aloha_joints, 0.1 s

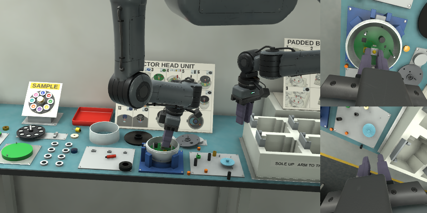R joints -39 34 -40 133 29 -82 4, 122 -174 206, 0 0 -100, 30 -95 0, 20. L joints -9 5 -57 86 62 -76 69, 235 61 83, 6 16 -99, 95 -32 1, 15. Torso joints 690. Base. Camera -967 487 780, 87 -29 -40, -30 -95 4
[-0.148, 0.093, -1.002, 1.508, 1.080, -1.327, 1.201, 0.16, -0.673, 0.597, -0.700, 2.317, 0.507, -1.432, 0.076, 0.21, 0.690, 0.000, 0.000, 0.000]

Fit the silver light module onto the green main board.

[-0.162, 0.085, -0.978, 1.499, 1.051, -1.307, 1.205, 0.07, -0.674, 0.598, -0.700, 2.319, 0.507, -1.432, 0.076, 0.21, 0.690, 0.000, 0.000, 0.000]
